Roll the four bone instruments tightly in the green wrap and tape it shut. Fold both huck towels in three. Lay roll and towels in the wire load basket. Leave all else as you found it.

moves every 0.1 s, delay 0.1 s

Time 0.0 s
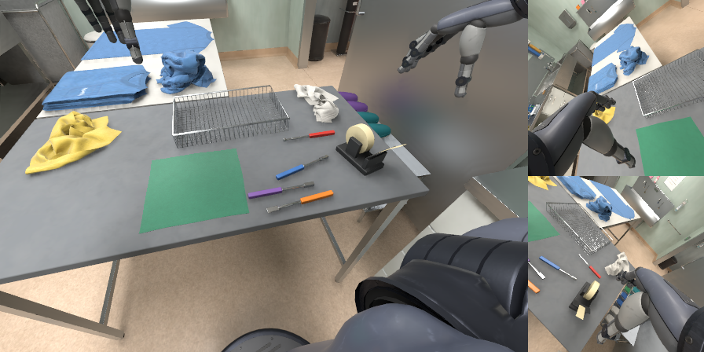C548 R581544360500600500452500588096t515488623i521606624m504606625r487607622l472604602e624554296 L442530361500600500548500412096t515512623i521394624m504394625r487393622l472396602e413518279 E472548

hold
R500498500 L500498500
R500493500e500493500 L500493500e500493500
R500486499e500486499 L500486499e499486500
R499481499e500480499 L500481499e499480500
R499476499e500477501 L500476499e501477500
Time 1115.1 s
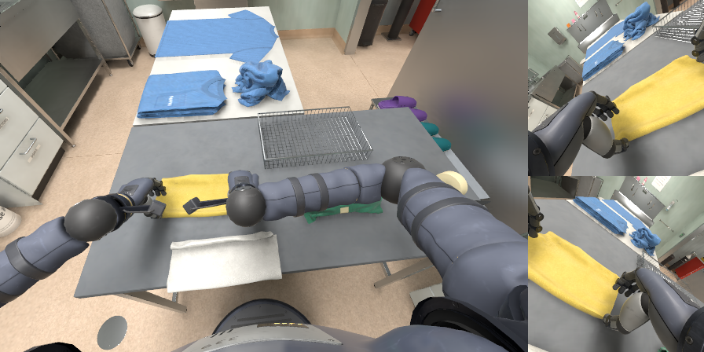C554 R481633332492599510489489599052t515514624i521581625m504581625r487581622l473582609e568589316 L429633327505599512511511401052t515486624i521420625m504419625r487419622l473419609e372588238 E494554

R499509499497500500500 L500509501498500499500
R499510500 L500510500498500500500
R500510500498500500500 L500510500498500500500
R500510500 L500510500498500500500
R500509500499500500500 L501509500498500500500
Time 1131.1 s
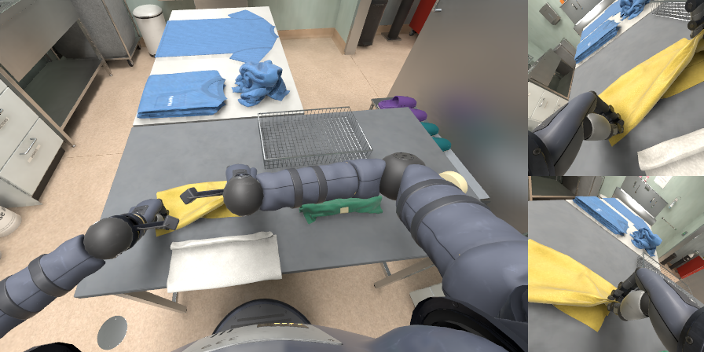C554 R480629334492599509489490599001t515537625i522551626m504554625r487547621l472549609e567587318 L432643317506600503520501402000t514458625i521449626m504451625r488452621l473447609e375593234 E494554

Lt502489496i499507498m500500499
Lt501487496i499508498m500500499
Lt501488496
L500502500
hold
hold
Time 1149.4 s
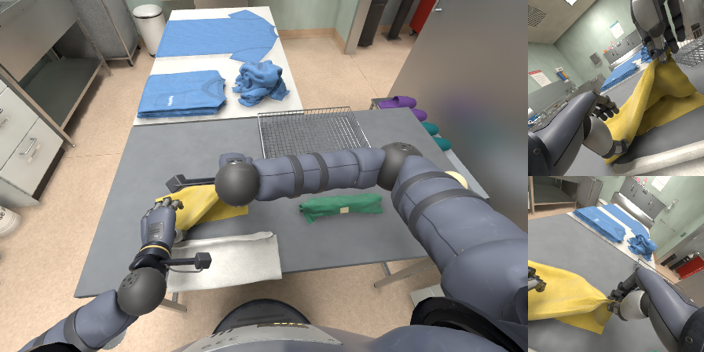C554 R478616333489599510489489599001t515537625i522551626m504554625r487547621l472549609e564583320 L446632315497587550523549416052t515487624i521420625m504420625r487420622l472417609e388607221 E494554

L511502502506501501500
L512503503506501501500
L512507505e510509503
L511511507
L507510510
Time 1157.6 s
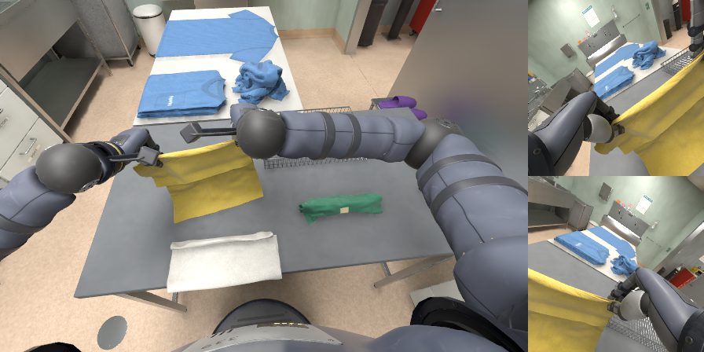C554 R485591351483595527489471595001t515537625i522552626m504554625r487547621l472549609e575569323 L436599342509596526511525404000t516461625i522450626m503454625r487453622l472451609e375586256 E494554

R507484508 L502478510503499500500
R506483508502501500500e505488502 L502478510503500500500
R505483508503501500500 L502478510504500501500
R505483507503500500500 L503477510504499501500
R505484507502500500500 L503477510504499500500
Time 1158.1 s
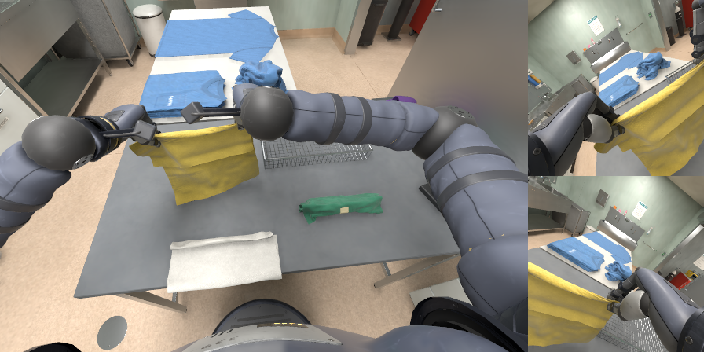C554 R487582355483593532489466594001t515537625i522552626m504555625r487547621l472549609e577564324 L438587347508594532511531406000t516461625i522450626m503454625r487453622l472451609e378586265 E494554

R505484508502500500500 L503478510504500500500
R505484508503501500500 L503478510504500501500
R505484507503501500500 L504477510504500501500
R504483507503500501500 L504477510504500500500
R504484507 L504479509503500500500
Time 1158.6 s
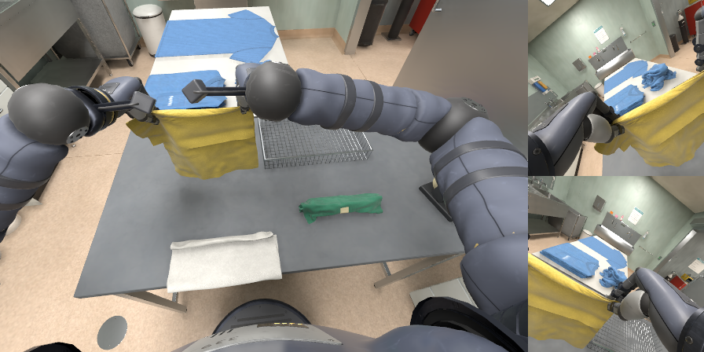C554 R489573359483592536490462592001t515537625i522552626m504555625r487547621l472549609e578560324 L440575352508592538510538408000t516461625i522450626m503454625r487453622l472451609e381583274 E494554

R503487506502500500500 L503481508503500500500
R502490504e502491501 L502486506
R501493502501500500500 L501490504502499500500
R501496501501500500500 L501494502
hold
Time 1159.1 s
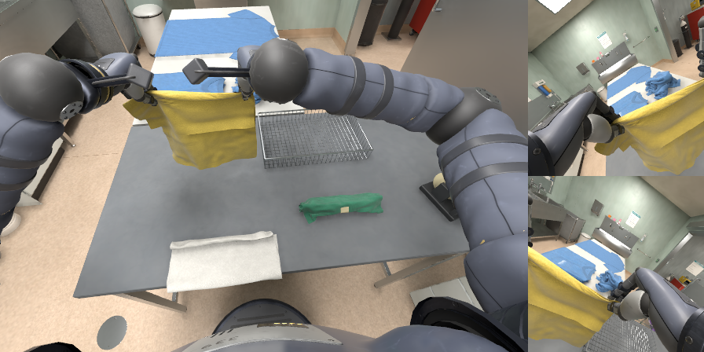C554 R490568361483591538489460591001t515537625i522552626m504555625r487547621l472549609e579556325 L441567355507591542511541409000t516461625i522450626m503454625r487453622l472451609e383581279 E494554

hold
hold
hold
hold
L500500500
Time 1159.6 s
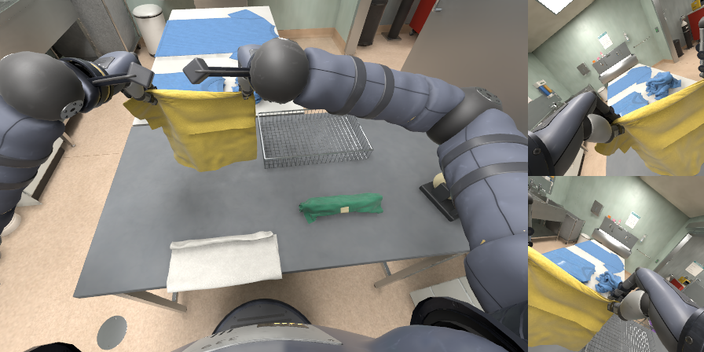C554 R490567361483591538489459591001t515537625i522552626m504555625r487547621l472549609e579556325 L441567355507591542511541409000t516461625i522450626m503454625r487453622l472451609e383581279 E494554

hold
hold
hold
hold
hold
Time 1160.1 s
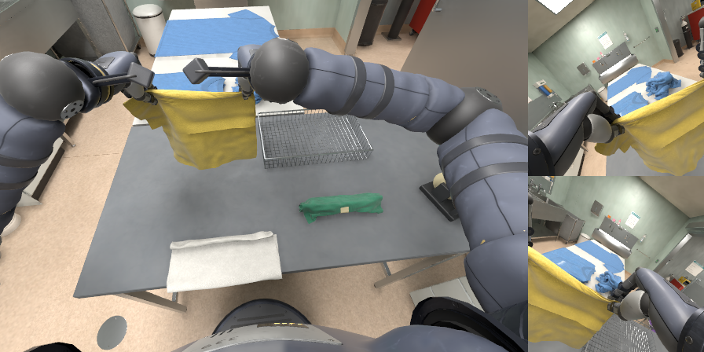C554 R490567361483591538490459591001t515537625i522552626m504555625r487547621l472549609e579556325 L441567356507591542511541409000t516461625i522450626m503454625r487453622l472451609e383581279 E494554

hold
hold
hold
hold
hold
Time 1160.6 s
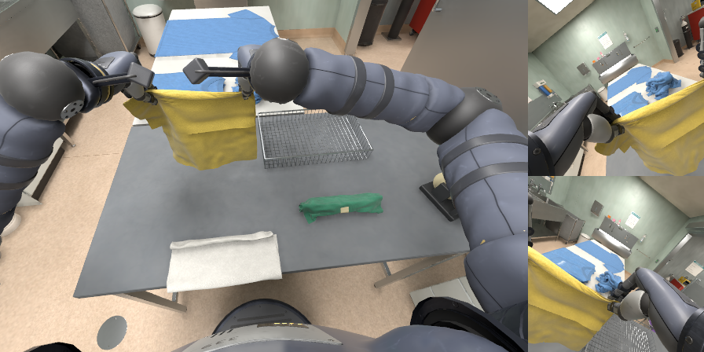C554 R490567361483591538490459591001t515537625i522552626m504555625r487547621l472549609e579556325 L441567355507591542511541409000t516461625i522450626m503454625r487453622l472451609e383581279 E494554

hold
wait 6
R506499502 L506499503500501500500
R512498505501500499500 L512499506
R518498508502501499500 L519498508501501500500e511499513
R523498510503501500500 L523497510503501501500
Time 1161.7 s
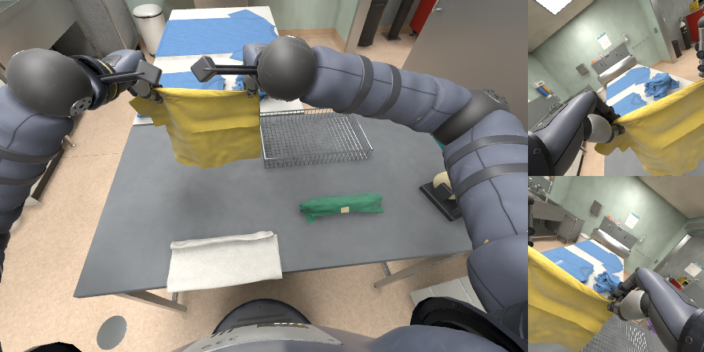C554 R495567363484590540490458590001t515537625i522552626m504555625r487547621l472549609e583556323 L446567358508590542510541410000t516461625i522450626m503454625r487453622l472451609e387581283 E494554

R525497511 L525497510503501501500
R525498511502500500500 L525497510502501500500
R524498511502500500500 L524497511502501500500
R524497510503500500500 L524498511502500501500
R524496510 L524497510503500501500
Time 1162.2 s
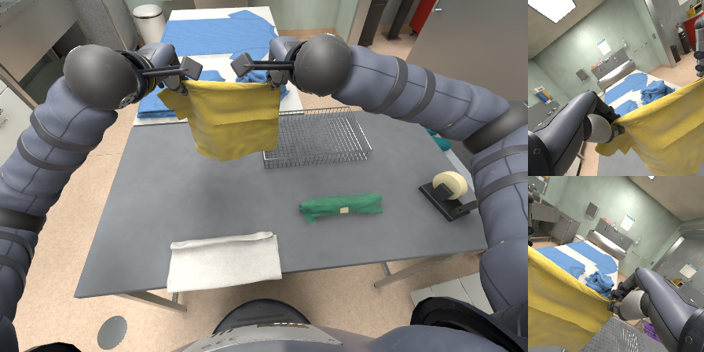C554 R506566369484589543490455589001t515537625i522552626m504555625r487547621l472549609e593558319 L457566363507589546508545411000t516461625i522450626m503454625r487453622l472451609e395582291 E494554

R523497510502500500500 L524497510503501500500
R523498510502500500500e521497487 L523497510503501500500
R524497510503500500500 L523497510
R525497510 L524498509502501500500
R525499509502500500500 L525498508
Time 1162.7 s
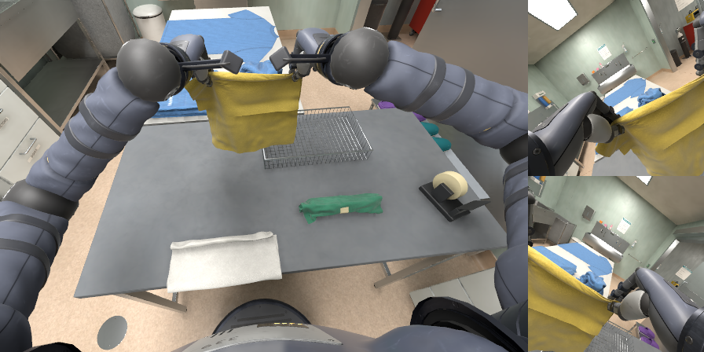C554 R521564375484587547490451586001t515537625i522552626m504555625r487547621l472549609e607557310 L472565370507587549507549413000t516461625i522450626m503454625r487453622l472451609e408581300 E494554

R525499508 L526499507502501500500e518496511
R526499507502500500500 L526500507
R526500506 L525500506502501500500
R526501506501500500500 L525500506
R525500506501500500500 L525500506501501500500
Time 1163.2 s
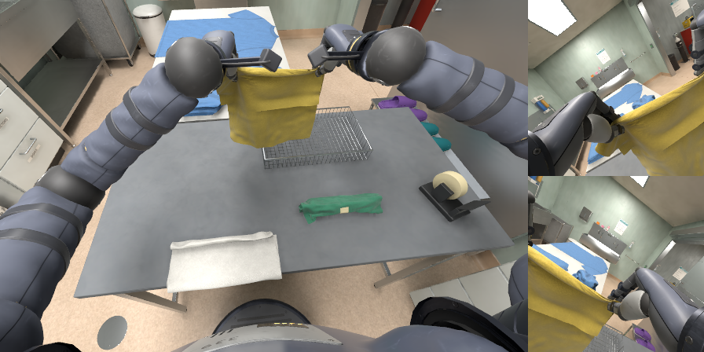C554 R534564379484585550490449585001t515537625i522552626m504555625r487547621l472549609e616557301 L486564374508585552505551414000t516461625i522450626m503454625r487453622l472451609e418580306 E494554

R525500506501500500500 L525500506501501500500
R525500506501500500500e514495483 L525500505502501500500
R526500506502500500500e514495482 L526500505
R526500506e514496482 L526500506501501500500
R526501506 L525500506501501500500
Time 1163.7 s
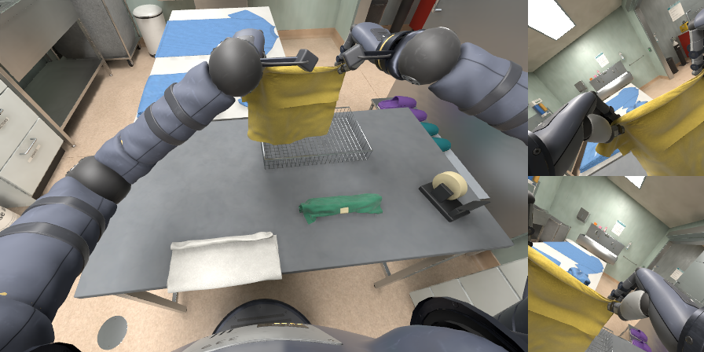C554 R548564383484584552490447584001t515537625i522552626m504555625r487547621l472549609e624555292 L500565377508584553504553415000t516461625i522450626m503454625r487453622l472451609e430578310 E494554

R526500506501501500500 L525500506502501500500e518494505
R526500506502500500500 L525500506
R526500506 L525500506501501500500
R526500506501500501500 L525500505501501500500
R524503506 L523504505502501500500e514490504
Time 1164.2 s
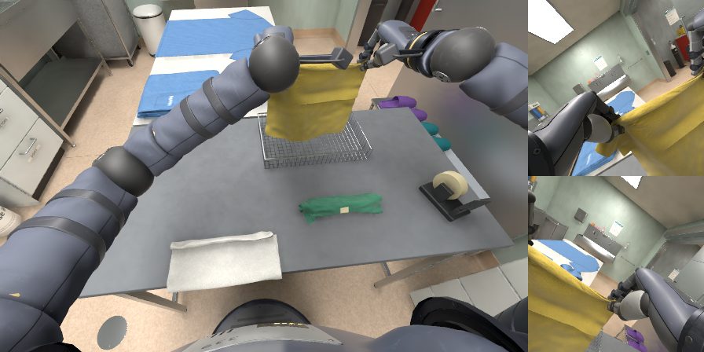C554 R562564386483583553490445583001t515537625i522552626m504555625r487547621l472549609e629554284 L514565380509583555502555416000t516461625i522450626m503454625r487453622l472451609e441576312 E494554

R520509505502500500500 L520509505502501500500e507488504
R514516504 L514515504e501491503
R509521502502500500500 L508520502502500499500e497497501
R504522502 L504522502e496503499
R502520501502500500500 L501521501502500500500
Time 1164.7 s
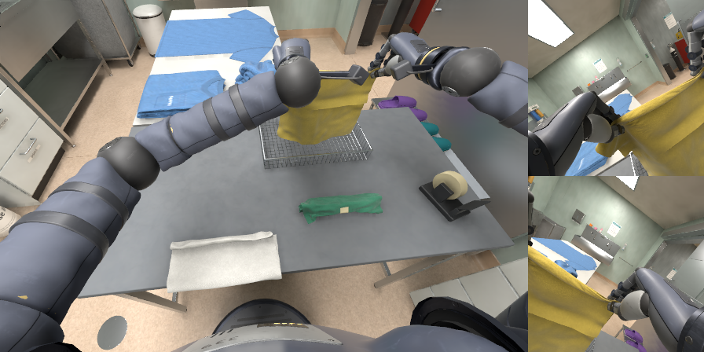C554 R570573388483581556491442581001t515537625i522552626m504555625r487547621l472549609e631555279 L521573383509581557502558418000t516461625i522450626m503454625r487453622l472451609e442572313 E494554

R501516501 L500517501
R500512500 L500512500
R499506500 L499506500
hold
R500500500
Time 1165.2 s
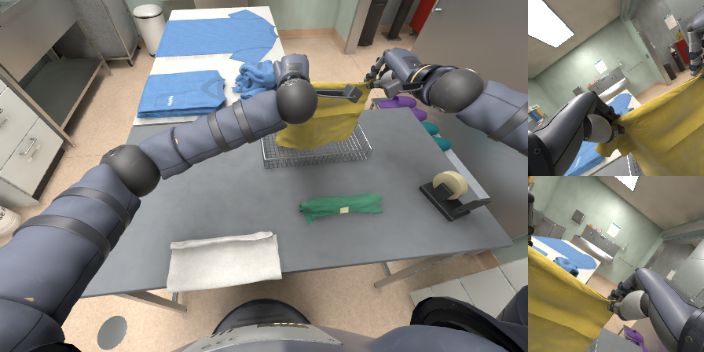C554 R570579389483581557491441581001t515537625i522552626m504555625r487547621l472549609e631557279 L521579383509581558502558419000t516461625i522450626m503454625r487453622l472451609e442576312 E494554

hold
hold
hold
hold
hold
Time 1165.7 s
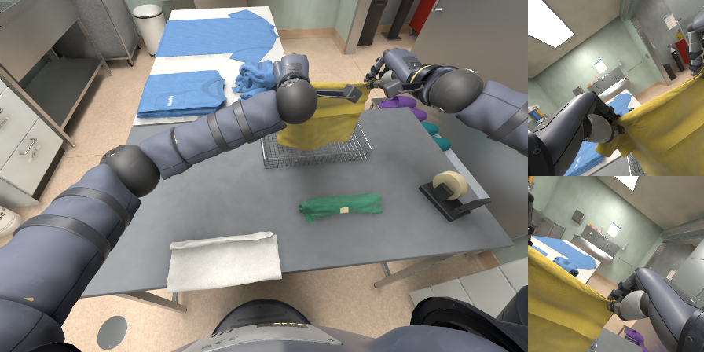C554 R570579389483581557491441581001t515537625i522552626m504555625r487547621l472549609e631557279 L521579383509581558502558419000t516461625i522450626m503454625r487453622l472451609e442576312 E494554

hold
hold
hold
hold
R500503501 L500503501
R499508503501501500500 L499507503501500500500
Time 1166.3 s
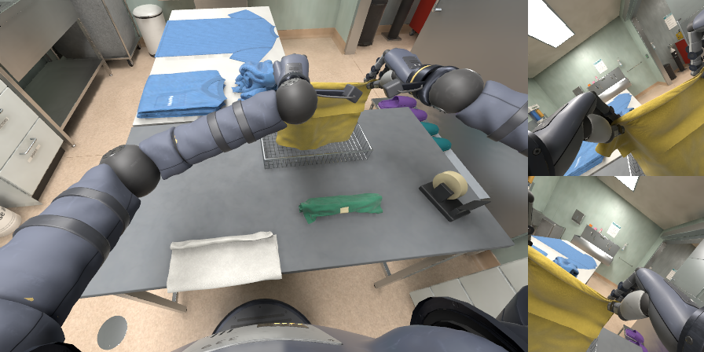C554 R570579389483581557491441581001t515537625i522552626m504555625r487547621l472549609e631557279 L521579383509581558502558419000t516461625i522450626m503454625r487453622l472451609e442576312 E494554

R499511506 L499511507
R499512509 L498512510
R498509514501500500500 L498509514501500500500
R498506517 L498506516
R498505517501500500500 L498505517501501499500
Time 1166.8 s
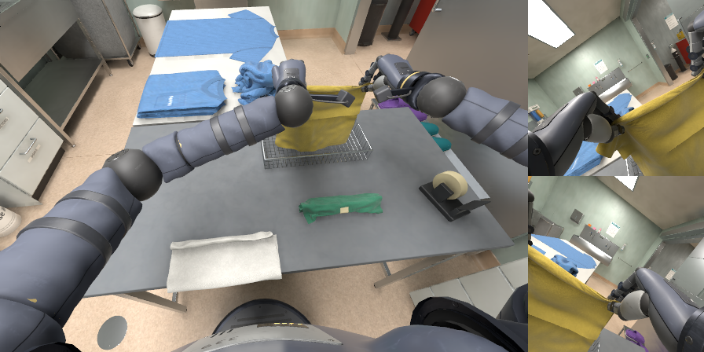C554 R569584394483580558491440580001t515537625i522552626m504555625r487547621l472549609e629560282 L520584388509580560502560420000t516461625i522450626m503454625r487453622l472451609e442578311 E494554

R498506517501500500500 L498505517502501499500e501497501
R498507517501500500500 L497507517e502496502
R498508517501500500500 L498507516501500500500e502493503
R498508517502500500500 L498508516501500500500e502490504
R499508516 L498509516e502486505
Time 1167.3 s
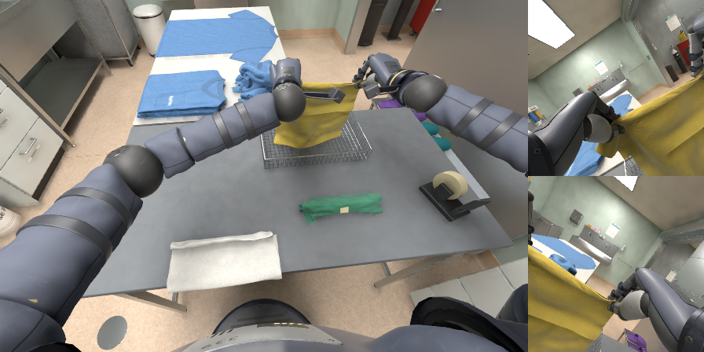C554 R568588404483579559491439578001t515537625i522552626m504555625r487547621l472549609e623565290 L519588399509579561502561421000t516461625i522450626m503454625r487453622l472451609e443574312 E494554

R499510515 L498510516501500500500e502487504
R498511514501500500500 L498510514502500500500e503490503
R498512514502500500500 L498512513502500500500e503491502
R499512513503500500500 L498512514502500500500e506496501
R499512513 L498512514502500500500e508502499
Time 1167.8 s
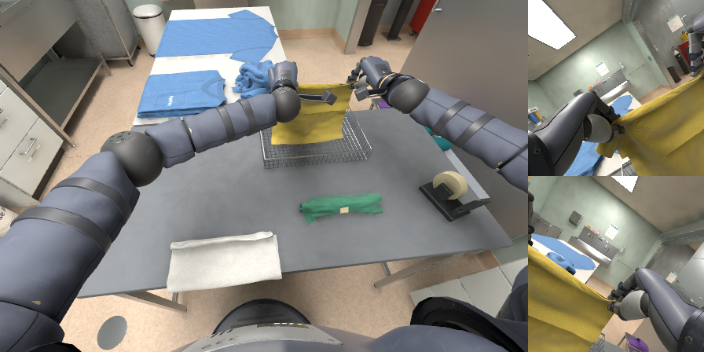C554 R567594412483577562491436577001t515537625i522552626m504555625r487547621l472549609e618570295 L518594407509577564502564423000t516461625i522450626m503454625r487453622l472451609e446569314 E494554

R499513514502500500500 L498513513502500500500
R498513514502500501500 L498513513502500500500
R498514513502500501500 L498513513502500500500
R499513513502501500500 L499513512502500500500
R499512513503501500500 L498514512502500500500
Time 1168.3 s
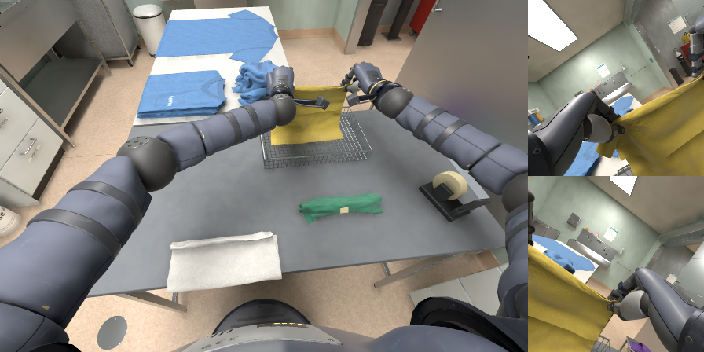C554 R566602420482575564492434575001t515537625i522552626m504555625r487547621l472549609e612577299 L517602414509575566502566425000t516461625i522450626m503454625r487453622l472451609e452572313 E494554

R499513512503500500500 L498514512502500500500
R498513512 L498513512502500500500
R499513511502500500500 L499512511502500500500
R499510510 L499511510502500500500
R499509508502500500500 L499508508502500500500
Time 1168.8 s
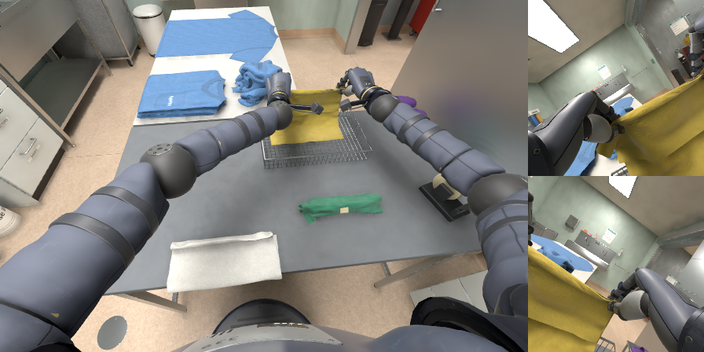C554 R566609426482572567492431572001t515537625i522552626m504555625r487547621l472549609e604583302 L517609421509572568502569427000t516461625i522450626m503454625r487453622l472451609e461574310 E494554

R499505506 L499505505
R499504502 L499503503501500500500
hold
hold
hold
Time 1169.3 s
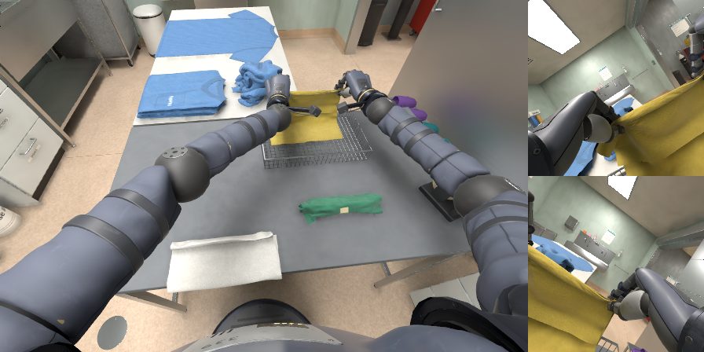C554 R565610428482571568492430571001t515537625i522552626m504555625r487547621l472549609e601586303 L517610423509571570502570428000t516461625i522450626m503454625r487453622l472451609e465574309 E494554

hold
hold
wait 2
R500501499 L499502498
R499504498 L499504498
R499506498 L499506498
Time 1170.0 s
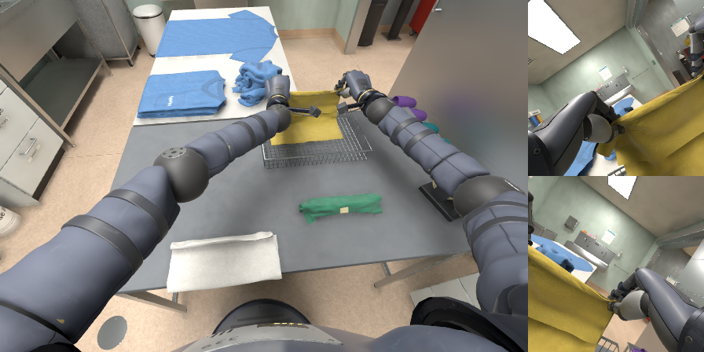C554 R565611428482571568492430571001t515537625i522552626m504555625r487547621l472549609e601586303 L516611422509571570502570428000t516461625i522450626m503454625r487453622l472451609e464575309 E494554

R500507498 L500507497
R501507498 L500508497
R501507498 L500507498
R501507498 L500506498
R500506498 L500506498
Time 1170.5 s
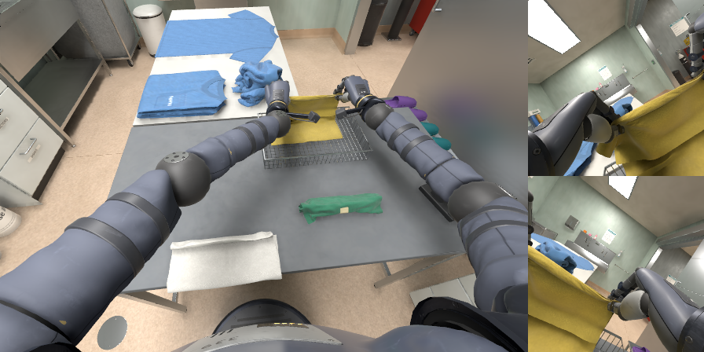C554 R565615427482571568492430571001t515537625i522552626m504555625r487547621l472549609e600589302 L516615421509571570502570428000t516461625i522450626m503454625r487453622l472451609e465577309 E494554

R500505498 L499505498
L500503499
R500502499
R500500500
L500500499
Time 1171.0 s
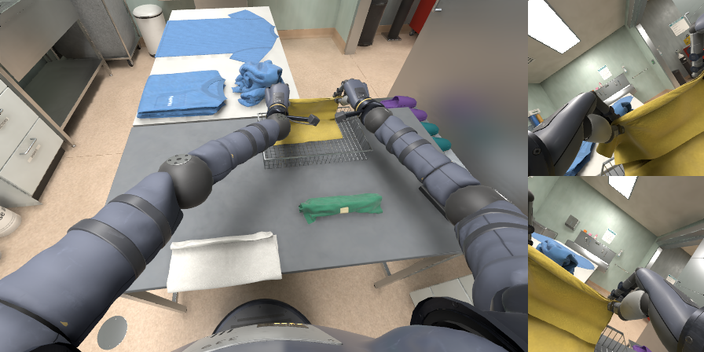C554 R565617426482571568492430571001t515537625i522552626m504555625r487547621l472549609e600591301 L516617421509571570502570428000t516461625i522450626m503454625r487453622l472451609e466577308 E494554

hold
hold
hold
hold
hold
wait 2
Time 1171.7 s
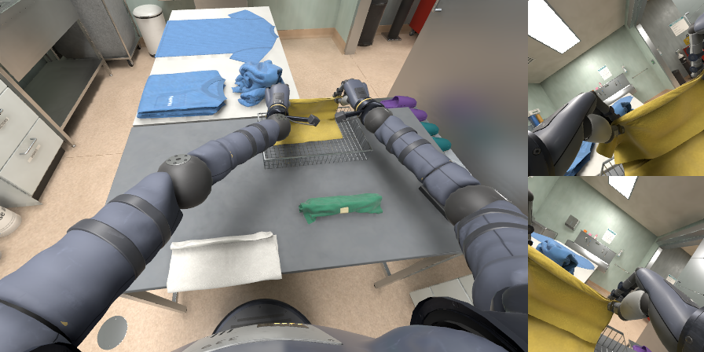C554 R565617426482571568492430571001t515537625i522552626m504555625r487547621l472549609e600591301 L517617421509571570502570428000t516461625i522450626m503454625r487453622l472451609e465578308 E494554

R500502497 L500502498
R501504494499500501500 L500504495
R501506492 L500506492
R501506490 L500506490
R501507489 L501507489
R501507488 L501507488
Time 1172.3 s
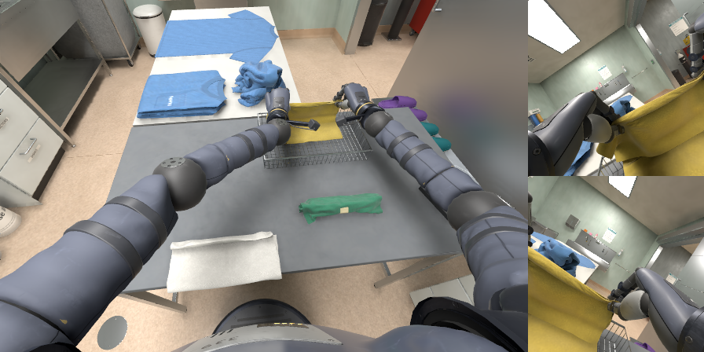C554 R566619422481572567492431572001t515537625i522552626m504555625r487547621l472549609e601593297 L517619417509571570502570428000t516461625i522450626m503454625r487453622l472451609e461581308 E494554

R502507488 L501507488499500500500e490503501
R502507489 L501507489e491502501
R501508490 L501507490
R501508490499500500500 L500509490499500500500
R501507491 L500508491
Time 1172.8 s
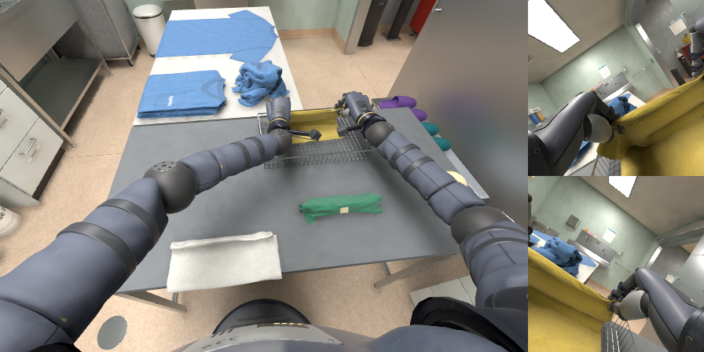C554 R566624417481572567493431572001t515537625i522552626m504555625r487547621l472549609e603597292 L517624411509572569502569428000t516461625i522450626m503454625r487453622l472451609e456583308 E494554

R501507492 L501507492
R500506494 L501505494499500500500
R500504496499499499500 L500503496
R500501498 L499502498
R500500499500500500500
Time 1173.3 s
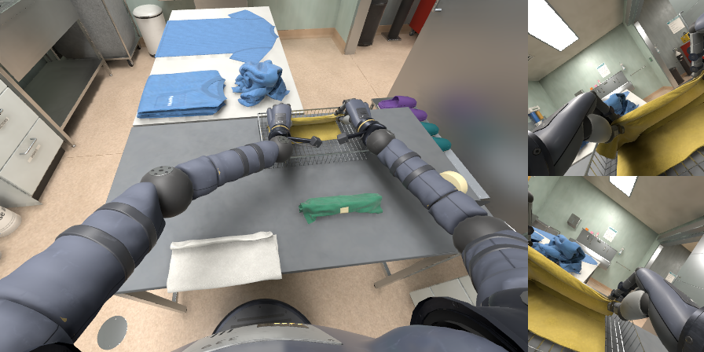C554 R567627413482573566491432573001t515537625i522552626m504555625r487547621l472549609e604598289 L518627408509573568502568427000t516461625i522450626m503454625r487453622l472451609e455585307 E494554

hold
hold
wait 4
L500499499
R501500497 L501499497
R501500494 L501499494
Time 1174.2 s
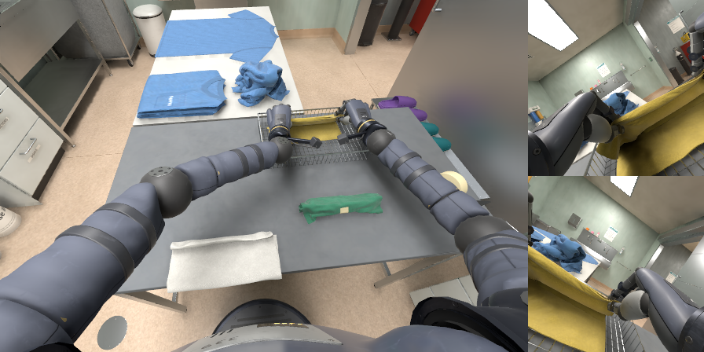C554 R567627413481573566492432573001t515537625i522552626m504555625r487547621l472549609e604599289 L518627407508573568502568427000t516461625i522450626m503454625r487453622l472451609e455585307 E494554

R501500491499500499500 L501500491
R501499489 L501500489499500499500
R502500488499500500500 L501501488498500500500
R501501489498500500500e510494494 L501501488498500500500
R501501490498500500500e510492496 L501501490498500500500
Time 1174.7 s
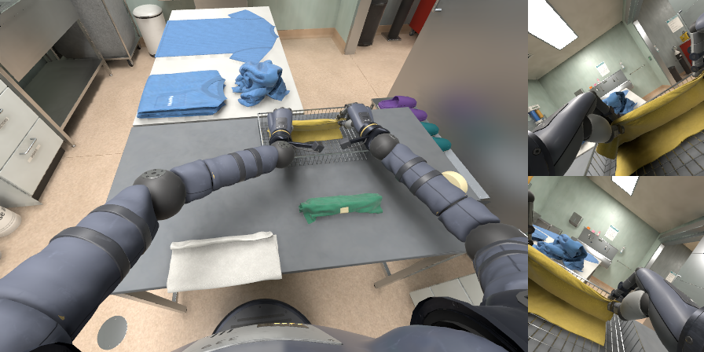C554 R567627408482574565491433574001t515537625i522552626m504555625r487547621l472549609e607598285 L519627402509574567502567425000t516461625i522450626m503454625r487453622l472451609e451586307 E494554

R501501491498500500500e508495496 L501501491498500500500
R501502493498500500500 L501501493498500500500
R500501495 L500501495
hold
L500500499
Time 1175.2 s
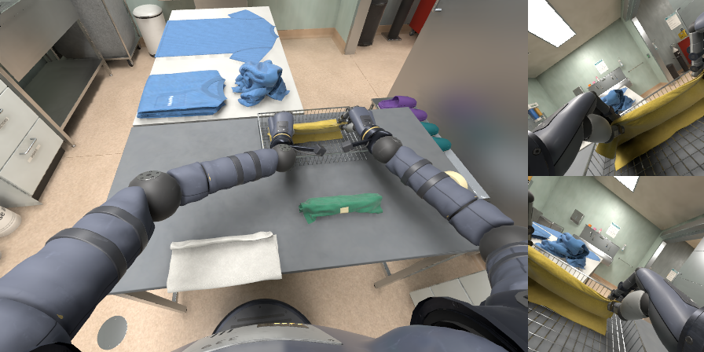C554 R568628404482576562491436576001t515537625i522552626m504555625r487547621l472549609e611596283 L519628398508576564502565424000t516461625i522450626m503454625r487453622l472451609e449587306 E494554

R501500500
hold
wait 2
R499497502 L499497503
R499494506 L499494506
R499490509 L499491509
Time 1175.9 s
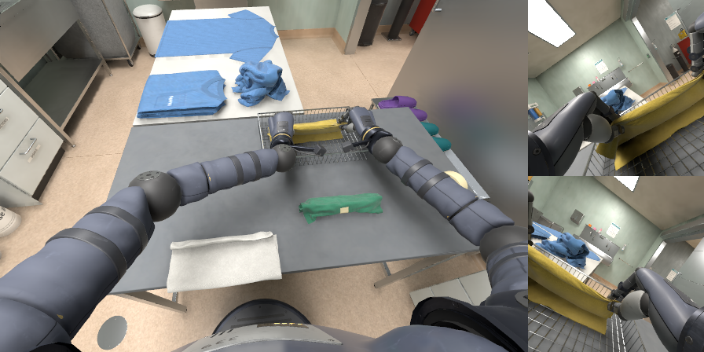C554 R568627405482576563491435576001t515537625i522552626m504555625r487547621l472549609e611595284 L519627399509576564502565424000t516461625i522450626m503454625r487453622l472451609e449587307 E494554

R498489511501500500500 L498489511501500500500
R498488512 L498488512502501500500
R498489512502500500500 L498488512
R499488513 L498488513502500500500e505490504
R498489513501500500500 L498489513e506490504
